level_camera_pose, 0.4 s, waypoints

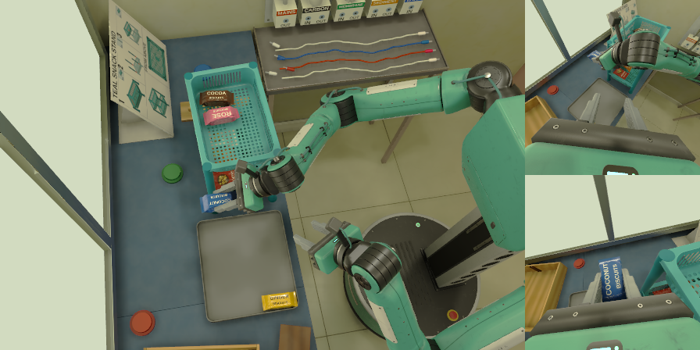R -81 1116 457, -79 60 -10, -12 0 99, 35. L 131 989 329, -52 66 54, 77 9 64, 45. Base. Camera 1433, 3 90 43, 100 -3 0
R480779364421560490488500599035 L533747332448566554577509564045 B500500500

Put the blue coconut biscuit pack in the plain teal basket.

R483762379422561488485500599035
